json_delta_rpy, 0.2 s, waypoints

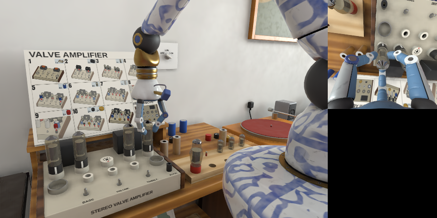R 448 208 941, -1 0 -100, 39 92 0, 24, tips 0 -20 145, 18 11 145, -17 10 145. Base. Camera -84 456 1151, 84 -48 -25, -49 -87 1

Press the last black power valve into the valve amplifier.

{"arm": {"position": {"x": -0.4, "y": -0.6, "z": -13.6}, "rotation": {"roll": -0.3, "pitch": 0.5, "yaw": 0.0}, "grip": 0.06, "thumb": {"thumb_x": 0.0, "thumb_y": 23.9, "thumb_z": -13.3}, "index": {"index_x": -29.0, "index_y": -17.0, "index_z": -20.0}, "middle": {"middle_x": 29.0, "middle_y": -16.0, "middle_z": -20.0}}, "base": {"forward": 0.1, "left": 0.1, "turn_left": 0.0}}
